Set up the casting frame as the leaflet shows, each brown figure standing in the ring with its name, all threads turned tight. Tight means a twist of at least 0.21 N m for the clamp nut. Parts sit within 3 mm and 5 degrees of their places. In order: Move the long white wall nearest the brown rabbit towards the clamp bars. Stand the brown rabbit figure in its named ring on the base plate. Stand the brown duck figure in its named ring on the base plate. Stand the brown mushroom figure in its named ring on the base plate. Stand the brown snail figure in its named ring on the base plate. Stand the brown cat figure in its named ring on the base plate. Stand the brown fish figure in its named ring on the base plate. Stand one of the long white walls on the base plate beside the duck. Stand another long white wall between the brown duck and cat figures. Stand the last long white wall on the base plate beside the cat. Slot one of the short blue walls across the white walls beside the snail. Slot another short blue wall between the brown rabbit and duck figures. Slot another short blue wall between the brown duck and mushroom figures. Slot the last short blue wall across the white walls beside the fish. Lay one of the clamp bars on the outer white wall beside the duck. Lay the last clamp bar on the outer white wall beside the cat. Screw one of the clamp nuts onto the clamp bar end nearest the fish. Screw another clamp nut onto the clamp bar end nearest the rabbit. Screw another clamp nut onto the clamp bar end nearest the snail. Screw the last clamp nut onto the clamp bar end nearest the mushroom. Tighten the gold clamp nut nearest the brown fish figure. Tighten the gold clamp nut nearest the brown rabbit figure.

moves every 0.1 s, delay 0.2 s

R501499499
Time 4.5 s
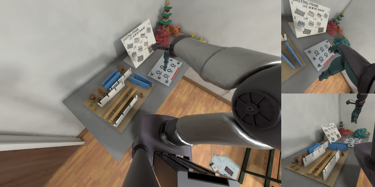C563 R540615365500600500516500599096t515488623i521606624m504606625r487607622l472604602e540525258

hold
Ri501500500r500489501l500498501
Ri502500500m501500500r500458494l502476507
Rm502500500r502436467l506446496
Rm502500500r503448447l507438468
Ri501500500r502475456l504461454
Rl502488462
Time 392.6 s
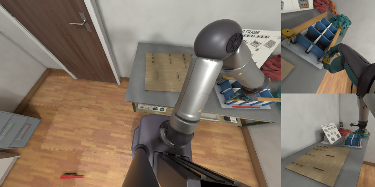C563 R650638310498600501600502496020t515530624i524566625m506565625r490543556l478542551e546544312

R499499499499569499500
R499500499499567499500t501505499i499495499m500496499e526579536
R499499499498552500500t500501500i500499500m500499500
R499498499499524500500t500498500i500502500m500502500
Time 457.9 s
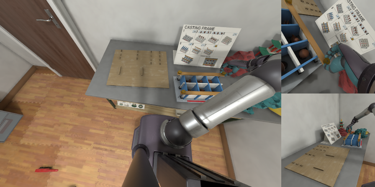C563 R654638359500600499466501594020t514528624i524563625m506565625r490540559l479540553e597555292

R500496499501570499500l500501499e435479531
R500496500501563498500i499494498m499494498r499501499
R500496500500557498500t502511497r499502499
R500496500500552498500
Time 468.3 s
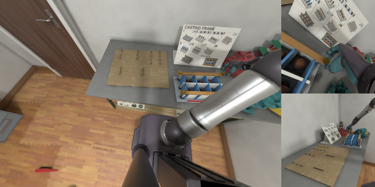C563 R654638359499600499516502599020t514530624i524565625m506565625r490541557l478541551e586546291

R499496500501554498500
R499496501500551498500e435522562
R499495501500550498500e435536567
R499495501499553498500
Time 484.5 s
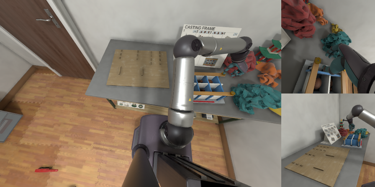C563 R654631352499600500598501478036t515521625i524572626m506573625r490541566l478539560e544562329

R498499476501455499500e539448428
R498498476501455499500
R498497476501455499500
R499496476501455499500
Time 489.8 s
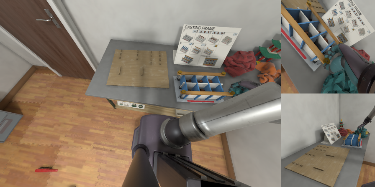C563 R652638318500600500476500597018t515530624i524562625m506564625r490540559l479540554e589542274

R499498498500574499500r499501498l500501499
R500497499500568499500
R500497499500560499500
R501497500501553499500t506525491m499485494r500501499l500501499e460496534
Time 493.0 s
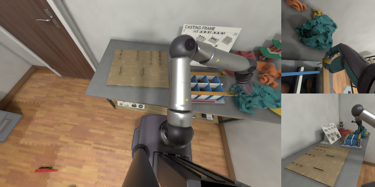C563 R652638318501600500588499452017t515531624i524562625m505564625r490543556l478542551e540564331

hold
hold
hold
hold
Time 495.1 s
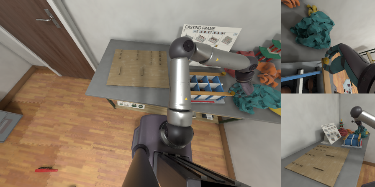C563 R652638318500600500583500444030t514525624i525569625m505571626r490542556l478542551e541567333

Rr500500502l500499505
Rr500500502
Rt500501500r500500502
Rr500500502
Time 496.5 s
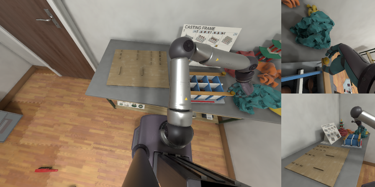C563 R652638318500600500583500444036t515521624i524573625m506572625r490540566l479539560e541567333

R500498499
R500493499
R498486500500499500500
R491482504500495500500
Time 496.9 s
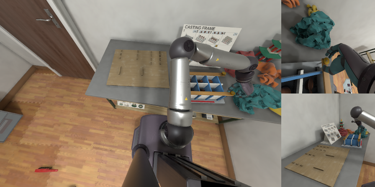C563 R652638318500600500583500444036t515521624i524573625m506572625r490540566l479539560e541567333

R482482509500490500500
R466487518500481500500
R453492525501473500500
R440496533501466500500
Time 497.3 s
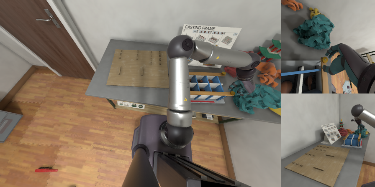C563 R649633320500600500586500449036t515521624i524573625m506572625r490540566l479539560e538564331

R432499537500461500500
R428500539500459500500
R426500540500458500500e462462439
R426500540500457500500e473464437
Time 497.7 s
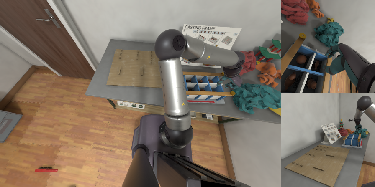C563 R631631331500600500599500483036t515521624i524573625m506572625r490540566l479539560e523553320

R426500540500457500500
R426500540500457500500
R427500540501457500500
R428500540501458501500
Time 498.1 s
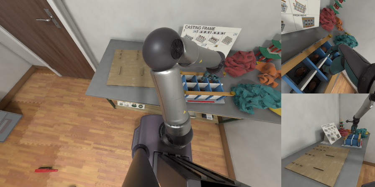C563 R608631344500600500596500530036t515521624i524573625m506572625r490540566l479539560e512541301

R431499538501459501500
R439499533500465501500
R450498527501471500500
R466499519501480500500
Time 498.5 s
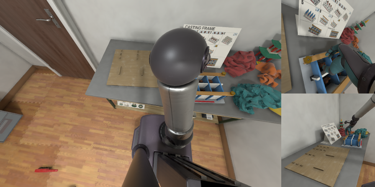C563 R586631357500600500573500569036t515521624i524573625m506572625r490540566l479539560e515532284

R480499511501488500500
R490500505500494501500
hold
hold
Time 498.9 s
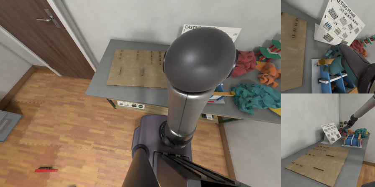C563 R575631364501600500556499583036t515521624i524573625m506572625r490540566l479539560e521529279

hold
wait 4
R501502498
R501505498
R501510498
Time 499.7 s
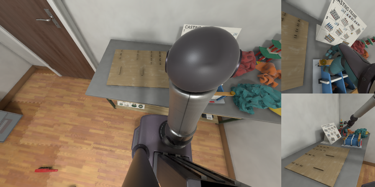C563 R574631364500600500555500584036t515521624i524573625m506572625r490540566l479539560e522529279

R501515498
R501515498
R501513498t500505500i500494500m500495500
R501508499501501500500t500510500i500489500
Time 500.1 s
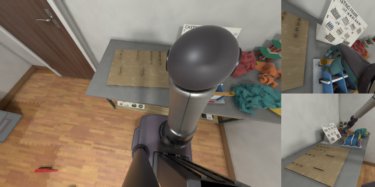C563 R574634364500600500555500584036t515521624i524573625m506572625r490540566l479539560e522529280

Ri500495500m500495500
Rt500503500i499495500m500495500
R500500499500501500500t500503499i499497499m500498499
Rt501513496i499492498m500494497r500500498l500501498
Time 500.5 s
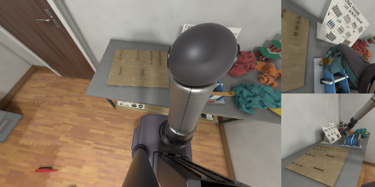C563 R574638364500600500555500583024t515527624i524565626m506567625r490540566l479539560e523530282

Rt502523492i498488496m500491495r500500497l501500497
Rt503525491i498487496m500490496
Rt503525491i498486495m500489496r500500497l501500497
Rr500500497
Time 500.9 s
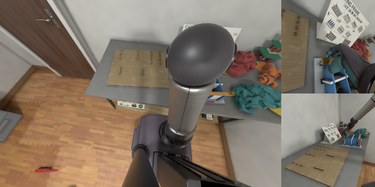C563 R574638364500600500556500583020t515529624i524564625m506564624r490540564l479539558e522530283

Rl500500498
Rt502524491i498487496r500500497l500500498
R502500499
Rt501521493i498489497m499491497r500501497l500501498
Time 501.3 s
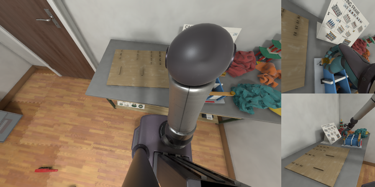C563 R574638364500600500556500583019t516530624i524563625m506564624r490540561l479539555e522530283

Rt501516495i498491497m499493498l500501498
Rt501519494i498490497m499492497
Rt501522492i498488496m500491496r500501499l500501499
Rt502525491i498487496m500490496l500501499
Rr499501499
R502500499500502500500r499501499l500501499
R502500499500506500500
R501499499500514500500
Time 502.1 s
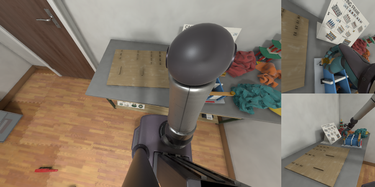C563 R574638364500600500556500583019t516529624i525563625m506563624r490542557l478541551e523530283

R501498500500525500500
R501498500500537500500
R500498500500547500500e407564533
R500498500500557499500
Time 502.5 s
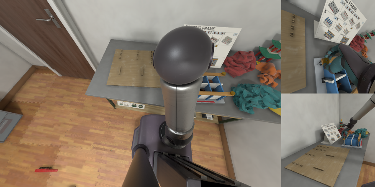C563 R574638364500600500563500578019t515529624i525563625m506563624r490542556l478542551e514533286

R501499499501565499500
R501500498501572499500
R502500498500575499500
R502500498500573499500
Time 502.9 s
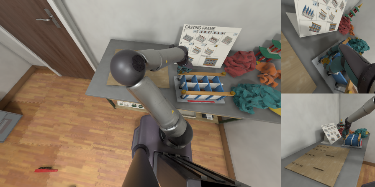C563 R574637364499600500596501529019t514529624i525562625m506564625r490542556l478542551e487555298

R502500498499564499500
R502500498499555500500
R502499499499548500500
R502499499499540501500t506525491r500501500
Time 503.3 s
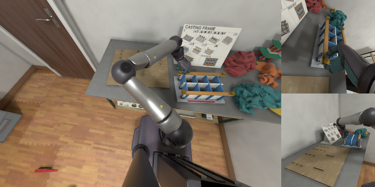C563 R574638364500600501589500454019t513529624i525562625m506564625r490542556l478542551e483578314

R502500499500526501500
R501499498500514501500
hold
hold
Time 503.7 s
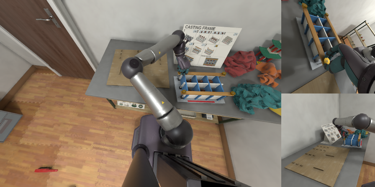C563 R574638364500600500560500420018t514529624i524561625m506564625r490543556l478542551e490583324

R502500499500501500500
hold
hold
R502499499500499500500t503516496i498493498m500494498
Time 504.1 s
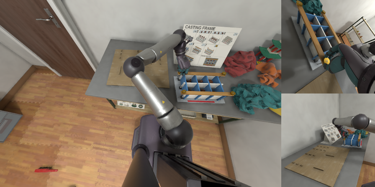C563 R574638364500600500556500417019t515529624i524562625m506563625r490543556l478542551e491583325

R501499499500498500500t501503500i500499500m500499500
R501498499500497500500t500498500i500502500m500502500
R501499499500494500500t500497500i500504500m500504500
R501498499500479500500t501494500i500508500m500507500r500499501l500499501
R501498498500462500500t501494500i500508500m500506500r500500503e475486472
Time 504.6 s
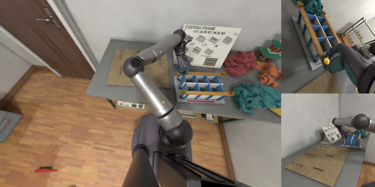C563 R574637364500600500558500418023t514527624i524563625m506565625r490543556l478542551e491583324

R500497498500448500500t501497500i500505500r500498506l501498505
R500498498500441500500r500499504l501499504
R500499498500439499500t500501500r500497504l501499506
R500500498500438499500r500498504
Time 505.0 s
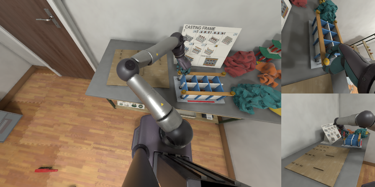C563 R574637364499600500585501447035t515521624i524571625m506571625r490542560l478540554e485579318

R499500498500438499500l500499504e511439451
R499499499501438499500t500505500i499495500m500496500r500501503
R500501499501441499500
R501502498501447499500t500505500i500495500m500496500
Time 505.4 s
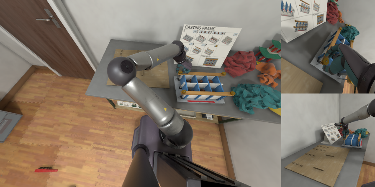C563 R574637364499600500599501511034t515522624i524571625m506571625r490539565l478539559e483564303

R501502498501463499500t500504500i500495500m500496500
R501500499t500499500m500496500
R500499499501491499500m500496500
Rt500507498m500499499
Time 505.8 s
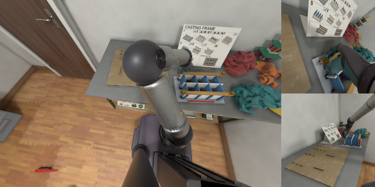C563 R574638364499600500580501560024t516526625i524565626m506566625r490540566l478539560e500542291

Rt501518496i499493498m500496498r500500497l501501498
Rt502526492i498488496m500491496
R501499500501501500500t502526491i498486495m500490496r500500497l501501497
R502499500501504500500t501526491i498485495m499488496r500500497l501500497
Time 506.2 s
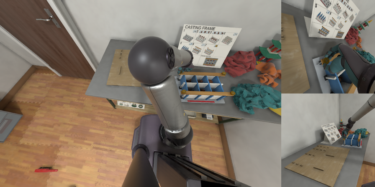C563 R574638364500600500577500563021t516529624i524564626m506564624r490541565l479539559e504539289

R502499500500509500500i498485495
R501499500500519500500r500500497l500500498
R501499499500529500500r500500497l500500498
R501499499500537500500
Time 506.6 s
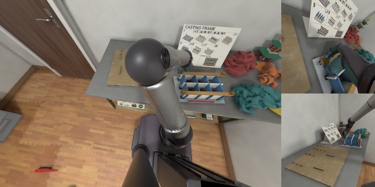C563 R574638364500600500579500561019t516529624i524563625m506563624r490540562l479540556e502540290

R501499499500540500500t504527490r500501497l500501498
R501499499501542500500t505524492i498489496m500490496l500501498
R501499498501542500500t505527490i497488496m500489495l500501498
R501499499500542500500r500501499
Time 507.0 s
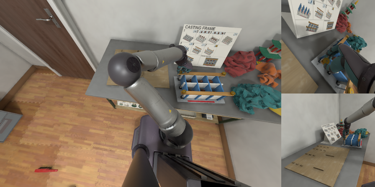C563 R574638364500600500597500525018t513529624i524562625m505563625r490541558l479540553e487555297

R501500499500542500500t505527490l500501499
R502499499500542500500i498487495r499501499e502539534
R502499499500542500500
R502499499500542500500
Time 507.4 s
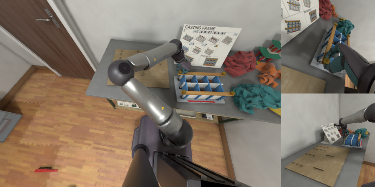C563 R574638364500600501598500480019t514529624i523562625m505563625r490542557l478541551e481570307

R502499499500542501500
R502499498500542501500t508526490r500501499
R502499499500541501500e526517531
R502499498500530500500
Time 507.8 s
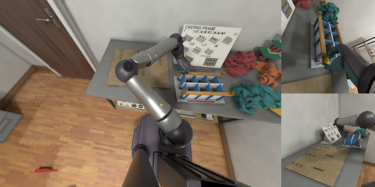C563 R574638364501600501580500439018t511530624i524562625m505563625r489542556l478542551e484580317

hold
hold
R501499498500503501500t510526491
hold
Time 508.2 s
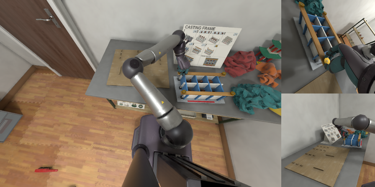C563 R574638364501600501558500418017t512530624i524561625m505563625r490543556l478542551e490584324

Rt511526491i497487496
Rt509520494i497490497m500491497
R501498498500500500500t503507498i499497499m500497499
R501498499500499500500t499499500i500501500m500501500
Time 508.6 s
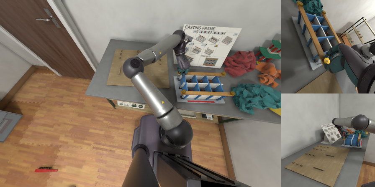C563 R574638364500600501557500418018t513530624i525561625m505563625r490543556l478542551e491584325

R501498499500498500500t499497500i500503500m500503500
R501498499500494500500t500496500i500505500m500505500
R501498499500479500500t502493500i500509500m500508500r500498504l501498503
R501498498500462500500t503495500i499507500m501505500r500499504l500499503
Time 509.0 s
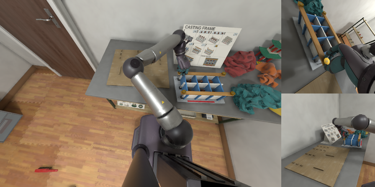C563 R574638364500600500558500419023t512527624i525564625m505565625r490543556l478542551e491584324

R500498498500448500500t502498500r500498507l501498505e470477460
R500498498500441500500t502500500
R500499498500438499500t501501500r500500504l500500502
R500500498500437499500r500500502l500500502
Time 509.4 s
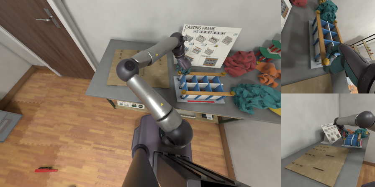C563 R574637364499600501585501447035t514522624i524571625m506571625r490541561l478540555e485580318

R500499498500437498500r500500502
R499499499500438499500t500505500i500495500m500496500r500499502l501499503
R500500499501441499500
R501503499501447499500m500496500r500500501
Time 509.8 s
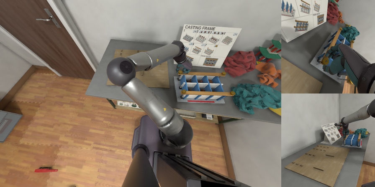C563 R574637364499600500599501512034t515522624i524571625m506571625r490541565l478540558e482564303

R501502499501463499500t500504500i500495500m500496500
R500500499502479499500i500495500m500496500
Rt500499500i500496500m500496500
Rt501508498i499496499m500498499r500500499l500500499
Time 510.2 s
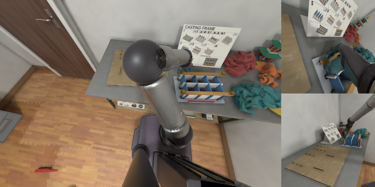C563 R574638364500600499580501560024t515527624i524565625m506566625r490540566l479539560e500541291

Rt502519494i499491497m500494497r500500497l500500497
R501500499500500500500t503527490i498487495m500491495l501500497
Rt502525491m500491496r500500497
Rt502525491i498486495m500490496r500500497l501501497
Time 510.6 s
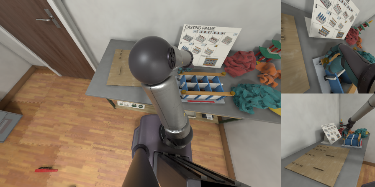C563 R574638364500600500577500564020t515529624i524565626m506563624r490540564l479539558e504538289

R501499500500504500500
R501499500500509500500r500500497
R501499500500519500500r500501497l500500498
R501498500500529500500
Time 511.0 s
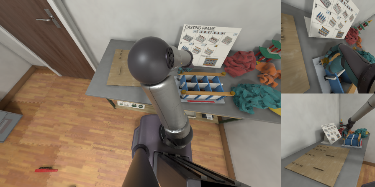C563 R574638364500600500578500562019t515529624i524564625m506563624r490540561l479540555e503539289

R501499499500537500500t504525491r500501497l500500498
R501499499501540500500
R501499499501542500500e460563531
R501499499500542500500t510525491r500501499l500501499
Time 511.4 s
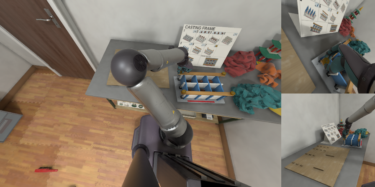C563 R574638364500600500593500536018t511530623i524563625m507562624r490541558l479540552e491550295

R501499499500542500500
R501499499500542500500t514525491m499490496
R501499499500543500500t515525491r499501499l500501499
R501499499500542500500
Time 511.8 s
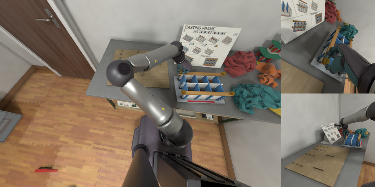C563 R574638364500600501600500493016t507531623i524561624m507563624r490542557l478541551e481568305

R501499499500535500500t517525491m499489495
R501499500500526500500
R502499500500520501500t520525491i496488496
R501499499500499500500t522525491
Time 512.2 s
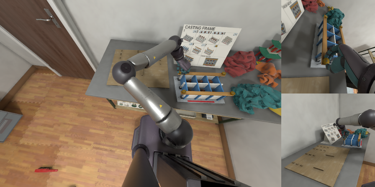C563 R574638363501600501589500454015t506532623i525562624m507562624r490543556l478542551e482579314

hold
hold
Ri498485495m499494498
hold
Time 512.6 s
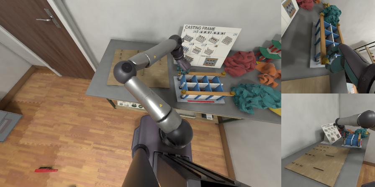C563 R574638363501600500587499451014t510532623i523564625m506559622r490543556l478542551e483580316

hold
R503499505501503500500i497484494m500498499
R504499507501507501500
R505499508501510501500
R505499507501512501500t507523491i499487496m500495498
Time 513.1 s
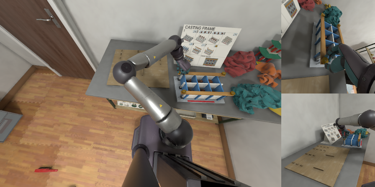C563 R574638363501600500587499451014t511532623i524564625m506557622r490543556l478542551e482579315

R504499506501510500500
hold
hold
Rt512521492
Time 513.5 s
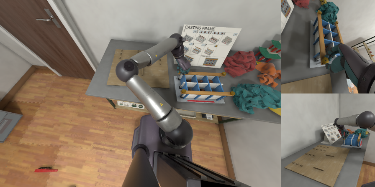C563 R574638364500600500582500442013t507533622i524563625m506558623r490543556l478542551e485581318

hold
R502499501
Rt511518494
Rt505508498i499494498m500498499
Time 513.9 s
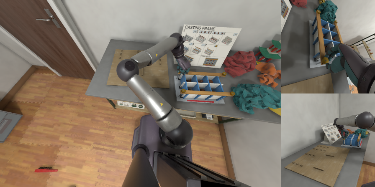C563 R574638364500600500580500440012t507534622i525564625m506558623r490543556l478542551e485581319

R502498500500499501500t499500500i500501500m500501500
R501498500500498501500t499498500i500503500m500503500
R501498500500496500500t500496500i500504500m500505500
R501498499500483500500t504491500i499508499m500510501r500498502l500499501
